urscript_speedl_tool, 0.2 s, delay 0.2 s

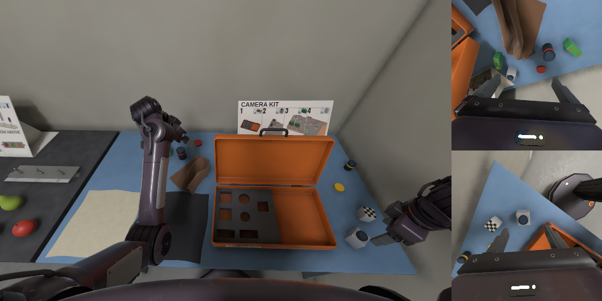R 454 509 133, 0 100 0, -80 0 -60, 76. L -176 466 465, 24 91 35, -81 0 58, 110. Base. Head 0 49. Camera 662, 0 75 66, 100 0 0

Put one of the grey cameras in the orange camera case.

speedl(in_tool([0.001, -0.003, 0.047, 0.00, 0.00, 0.00]), a=5) # right
rq_move(85) # right
speedl(in_tool([0.000, 0.000, 0.000, 0.00, 0.00, 0.00]), a=5) # left
rq_move(0) # left
set_base([0.000, 0.000, 0.00])
set_head([0.00, 0.00])
